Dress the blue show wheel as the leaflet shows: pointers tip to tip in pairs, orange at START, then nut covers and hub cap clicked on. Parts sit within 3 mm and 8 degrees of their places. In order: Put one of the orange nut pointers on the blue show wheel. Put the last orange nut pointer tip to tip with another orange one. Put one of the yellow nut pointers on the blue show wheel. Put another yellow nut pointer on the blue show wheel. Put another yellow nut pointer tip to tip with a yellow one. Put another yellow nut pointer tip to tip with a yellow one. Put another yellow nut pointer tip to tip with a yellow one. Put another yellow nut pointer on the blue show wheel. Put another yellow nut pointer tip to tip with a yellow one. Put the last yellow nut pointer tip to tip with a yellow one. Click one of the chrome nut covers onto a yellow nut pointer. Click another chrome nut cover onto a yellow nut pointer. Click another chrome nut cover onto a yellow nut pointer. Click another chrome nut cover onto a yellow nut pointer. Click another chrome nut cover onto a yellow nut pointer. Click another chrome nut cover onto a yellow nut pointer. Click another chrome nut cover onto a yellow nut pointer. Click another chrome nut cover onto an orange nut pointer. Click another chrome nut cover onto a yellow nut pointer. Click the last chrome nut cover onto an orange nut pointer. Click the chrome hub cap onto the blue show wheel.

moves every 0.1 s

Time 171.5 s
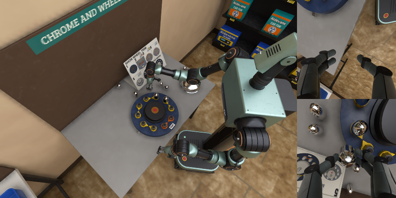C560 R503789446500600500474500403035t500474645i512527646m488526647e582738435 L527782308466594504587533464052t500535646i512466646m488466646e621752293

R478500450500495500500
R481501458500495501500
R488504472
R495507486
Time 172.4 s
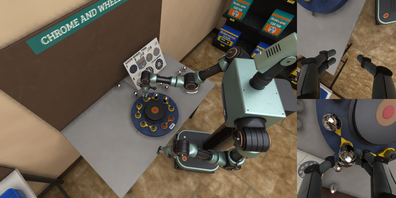C560 R495791430500600500481500402035t500474645i512527646m488526647e575734422 L527782308466594504587533464052t500535646i512466646m488466646e621752293

hold
hold
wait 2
R501500501
hold
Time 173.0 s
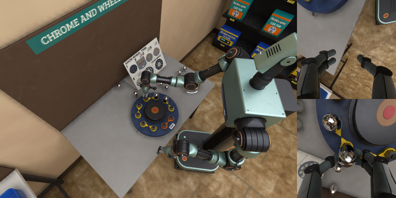C560 R495792430500600500481500402035t500474645i512527646m488526647e575734422 L527782308466594504587533464052t500535646i512466646m488466646e621752293

hold
hold
R501506500
R501514501
R501516501
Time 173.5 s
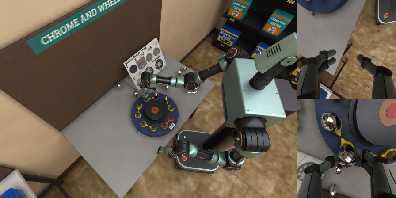C560 R495795430500600500481500402035t500474645i512527646m488526647e575734422 L527782308466594504587533464052t500535646i512466646m488466646e621752293

R501514500
R501513500
R501514500
R501513501
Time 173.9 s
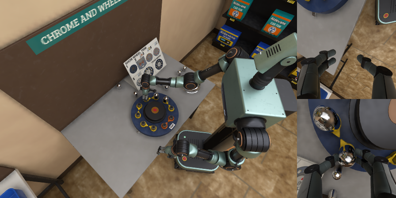C560 R495802430500600500481500402035t500474645i512527646m488526647e574734423 L527782308466594504587533464052t500535646i512466646m488466646e621752293

R501511500
R502511501
hold
R502502501t500520494i500484496m500484496
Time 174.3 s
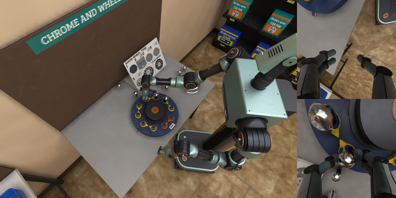C560 R495803430499600500481500402035t500474645i512527646m488525646e573733423 L527781307466594504587534464052t500535646i512466646m488466646e621752293

R502494501t500521493i500483496m500483495
R502494501t500522492i500483495
R502494501
Rt500520493i500483495m500483495
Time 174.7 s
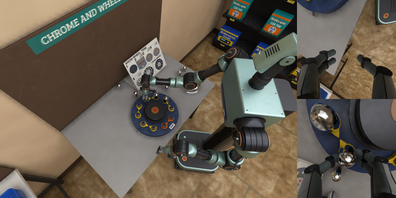C560 R495802430500600500481500402035t500474645i512527646m488526646e574734423 L526782308466594504587533464052t500535646i512466646m488466646e621752293

hold
Rt500515496i500488497m500488497
Rt500505499i500496499m500496499
Rt500499500i500501500m500501500
Rt500498500i500502500m500502500
